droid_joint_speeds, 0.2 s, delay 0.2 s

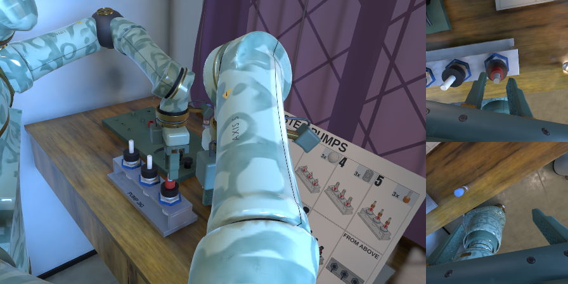R joints 126 53 -82 116 -117 134 -163, 441 -234 283, 0 0 -100, 0 -100 0, 110. L joints 121 30 -103 112 130 -96 105, 469 100 147, 0 0 -100, -6 -100 0, 33. Torso joints 198. Base. Camera 259 -546 614, 37 78 -50, 92 -39 8

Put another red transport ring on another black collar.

[0.00, 0.01, 0.00, 0.01, 0.00, 0.00, -0.01, 0.00, -0.02, 0.32, -0.05, -0.49, 0.05, -0.21, -0.39, 0.70, 0.000, 0.000, 0.000, 0.00]
